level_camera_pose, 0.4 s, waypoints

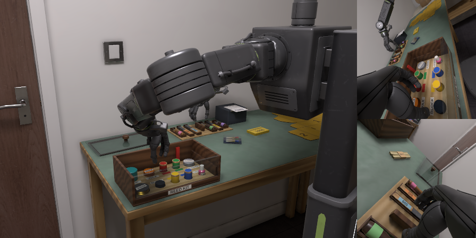R 102 440 1388, 0 100 0, -88 0 -48, 50, tips 12 9 105, 18 72 105, 3 71 105, -10 72 102, -23 68 92. L -59 387 843, 0 100 1, -41 1 -91, 38, tips 13 -14 104, 20 -65 105, 5 -65 105, -9 -34 55, -18 -33 50. Base. Camera 500, 0 31 95, 100 0 0
R526610597500600500412500452050t500500500i500500500m500500500r500500500l500500500 L485597461500600501459501409038t500500500i500500500m500500500r500500500l500500500 B500500500

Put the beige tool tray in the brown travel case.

R526614597500600500413500452031t500512499i500488500m500489500r500487500l500493499 Li500499500l501500499
